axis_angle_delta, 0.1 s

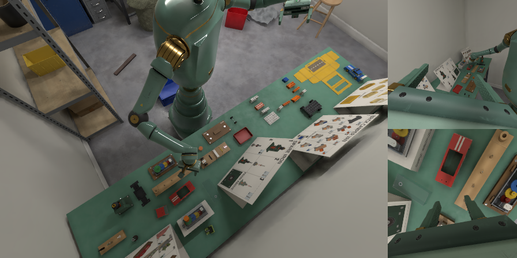R 326 -578 95, 14 -24 -96, -96 -26 -8, 57. L 438 248 519, 17 -98 -7, -93 -14 -34, 110. Base. Camera 398 -698 1092, -17 34 -93, 87 49 2

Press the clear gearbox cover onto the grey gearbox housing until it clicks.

right position: 3.2 -0.1 0.0; rotation: -0.21 -0.08 0.97 9.8; gripper: 6.1
left position: 0.0 0.0 0.0
base: 0.0 0.0 0.0
